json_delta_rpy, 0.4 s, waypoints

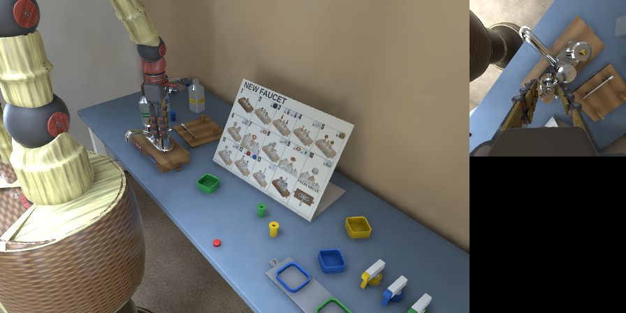R 419 181 125, 0 -1 -100, 75 66 -1, 44. Base. Camera -101 -818 809, 52 62 -59, 77 -64 0

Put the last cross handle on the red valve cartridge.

{"arm": {"position": {"x": 15.1, "y": 1.1, "z": 50.6}, "rotation": {"roll": 0.1, "pitch": -0.2, "yaw": -8.0}, "grip": 0.46}}
